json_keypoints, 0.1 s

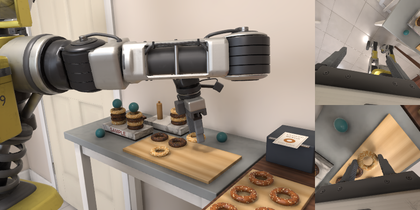R 350 -352 899, 8 -11 -99, -81 -58 0, 56. L 300 269 1140, 0 0 -100, 0 -100 0, 110. Base. Camera -439 -580 1233, 88 39 -28, 39 -92 -6
{"right": {"points": [340.6, -338.0, 1018.3, 381.4, -329.3, 899.5, 319.6, -373.7, 899.4]}, "left": {"points": [299.9, 269.1, 1260.3, 300.0, 204.1, 1140.3, 300.0, 334.1, 1140.3]}, "base": [0.0, 0.0, 0.000]}

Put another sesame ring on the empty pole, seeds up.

{"right": {"points": [366.0, -312.1, 1051.3, 404.9, -302.7, 932.5, 348.3, -347.8, 932.4]}, "left": {"points": [300.3, 269.2, 1260.1, 300.3, 204.2, 1140.1, 300.3, 334.2, 1140.1]}, "base": [0.0, 0.1, 0.000]}
